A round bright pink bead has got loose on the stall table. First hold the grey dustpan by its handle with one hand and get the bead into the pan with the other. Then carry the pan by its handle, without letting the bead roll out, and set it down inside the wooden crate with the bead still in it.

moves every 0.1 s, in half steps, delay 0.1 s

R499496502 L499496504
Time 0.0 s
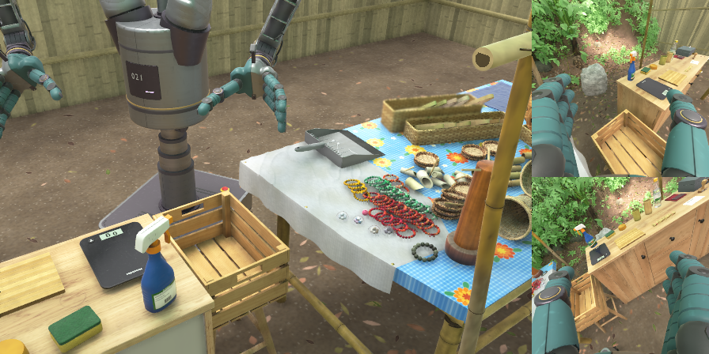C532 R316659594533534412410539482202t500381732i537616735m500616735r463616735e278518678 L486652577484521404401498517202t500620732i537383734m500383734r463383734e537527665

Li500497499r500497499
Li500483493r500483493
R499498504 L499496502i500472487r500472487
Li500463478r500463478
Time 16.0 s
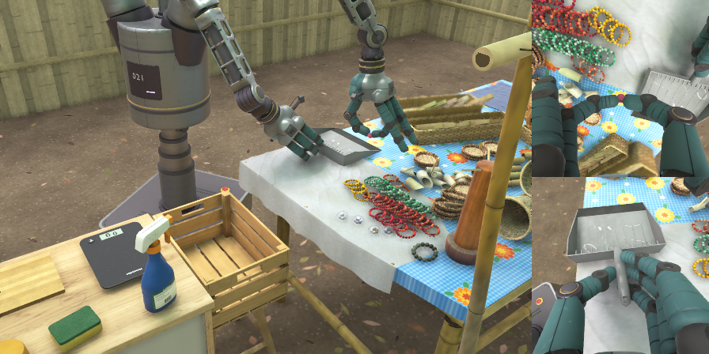C532 R543719649561571535550500413016t500479730i537512734m500523735r463503731e431572664 L595697632510599492422513562008t500520708i537358724m500484710r463358724e517521642

L474514595502468501500
L460522592502468501500
L451530589502466501500
L444532584501464503500
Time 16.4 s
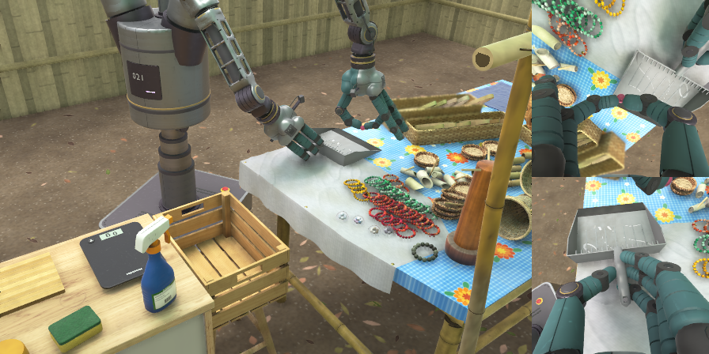C532 R543719649561571535550500413016t500479730i537512734m500523735r463503730e431572664 L591701652511599495410513541008t500520708i537358724m500484710r463358724e521519649

L443534582501464503500e532510536
L446538577499468502500e540514545
L455544565499474502500
R499496502 L460548548499480502500
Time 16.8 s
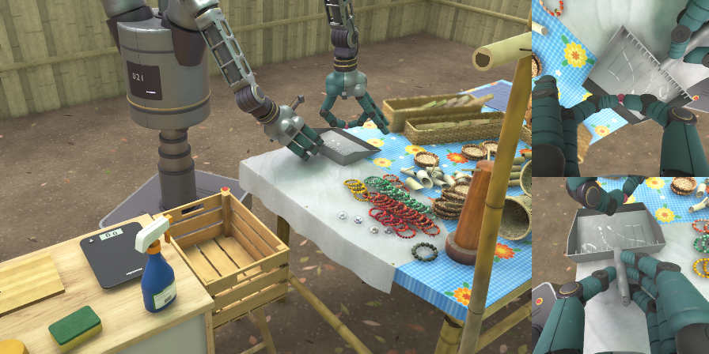C532 R543719649561571535550500413016t500479730i537512734m500523735r463503730e431572664 L579709670512599498402512516008t500520708i537358724m500484710r463358724e528518659

L469554530499488502500
L475554517500494500500
L483550507
L487542500t500496498m500506497
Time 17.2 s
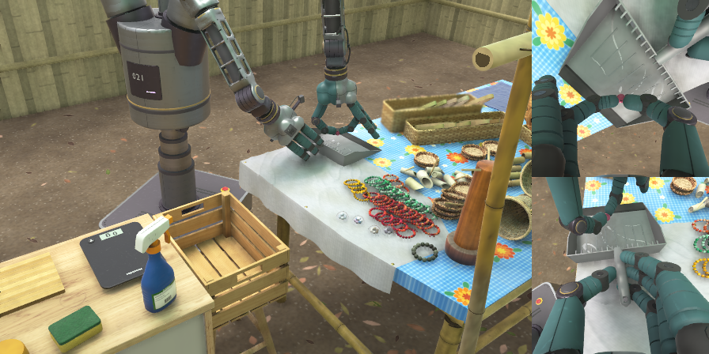C532 R543719649561571535550500413016t500479730i537512734m500523735r463503731e431572664 L573721677512599499401512505008t500520708i537358724m500484710r463358724e534526661

Rm500479491 L493530502t500499499m500502499
L495518502t500501500m500499500
L497508503t500502500
Lt500502500m500498500
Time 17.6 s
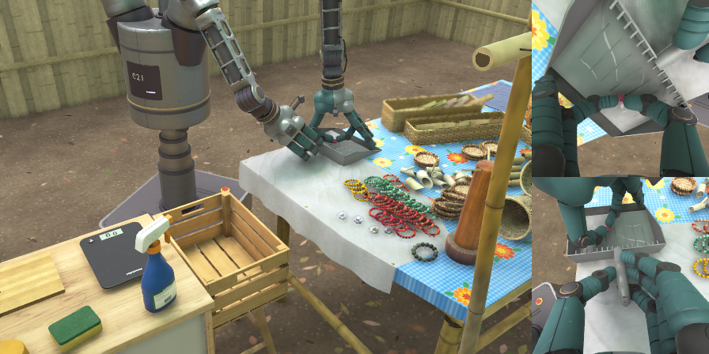C532 R543719649562571535550500413016t500479730i537512734m500523734r463503730e431572664 L571729677511599500401511505008t500521708i537358724m500484710r463358724e536535656

L498498499t500503500m500497500
L497498501t500506500i500496497m500493500r500496497
Lt500507500i500490493m500491500r500490493
Li500486489r500486489
